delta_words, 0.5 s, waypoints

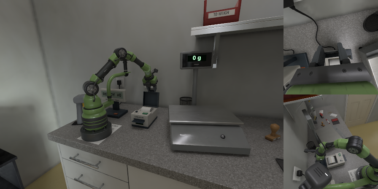R 66 221 1005, 20 88 44, 91 0 -42, 38. Camera 419, -1 25 97, 100 5 0

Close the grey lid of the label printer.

R left 37 up 9 near 81 tipaway 3 tipright 2 close 6
